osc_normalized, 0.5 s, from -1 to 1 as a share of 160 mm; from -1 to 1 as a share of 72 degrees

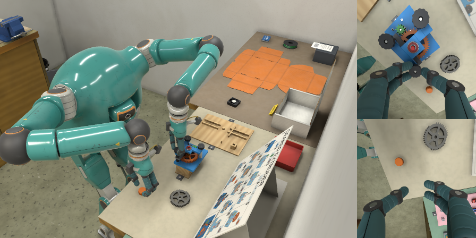R 461 -242 978, -2 0 -100, 100 -6 -2, 29, tips 0 -24 145, 12 22 146, -12 23 146. L 446 -34 971, -1 0 -100, 80 -61 -1, 15, tips 0 16 145, 12 -15 146, -12 -16 146. Base. Camera 937 -683 1783, -46 62 -64, 80 61 1

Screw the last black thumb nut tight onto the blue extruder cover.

[0.000, 0.000, 0.000, 0.000, 0.000, 0.000, 0.53, 0.000, 0.000, 0.000, 0.000, 0.000, 0.000, 0.000, 0.000, 0.000, -0.010, -0.005, 0.001, -0.007, 0.002, -0.802, 0.99, 0.000, 0.000, 0.000, 0.000, 0.000, 0.000, 0.000, 0.000, 0.000, 0.000, 0.000, 0.000]
